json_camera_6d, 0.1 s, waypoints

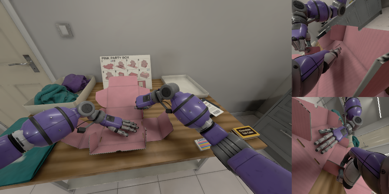R -24 69 577, -13 42 90, -99 0 -14, 0, tips 17 38 106, 20 51 107, 7 45 62, -10 43 56. L -152 206 539, 7 79 61, -99 12 -5, 30, tips 56 -104 74, 27 -143 98, 4 -155 100, -17 -144 98. Base. Camera 463, 0 -81 -59
{"right": {"position": [-0.024, 0.069, 0.577], "rotation": [0.053, 0.907, -0.418, -0.991, -0.005, -0.137], "gripper": 0.000, "thumb": [0.017, 0.038, 0.106], "index": [0.020, 0.051, 0.107], "middle": [0.007, 0.045, 0.062], "ring": [-0.010, 0.043, 0.056]}, "left": {"position": [-0.152, 0.206, 0.539], "rotation": [0.107, 0.603, -0.790, -0.992, 0.117, -0.045], "gripper": 0.030, "thumb": [0.056, -0.104, 0.074], "index": [0.027, -0.143, 0.098], "middle": [0.004, -0.155, 0.100], "ring": [-0.017, -0.144, 0.098]}, "base": [0.000, 0.000, 0.000]}

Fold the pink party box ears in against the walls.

{"right": {"position": [-0.023, 0.090, 0.557], "rotation": [0.044, 0.977, -0.208, -0.988, 0.012, -0.154], "gripper": 0.000, "thumb": [0.020, 0.052, 0.097], "index": [0.022, 0.037, 0.096], "middle": [0.007, 0.045, 0.063], "ring": [-0.010, 0.042, 0.057]}, "left": {"position": [-0.157, 0.221, 0.547], "rotation": [0.122, 0.581, -0.805, -0.992, 0.045, -0.118], "gripper": 0.015, "thumb": [0.056, -0.104, 0.074], "index": [0.026, -0.140, 0.100], "middle": [0.002, -0.125, 0.124], "ring": [-0.017, -0.142, 0.100]}, "base": [0.000, 0.000, 0.000]}
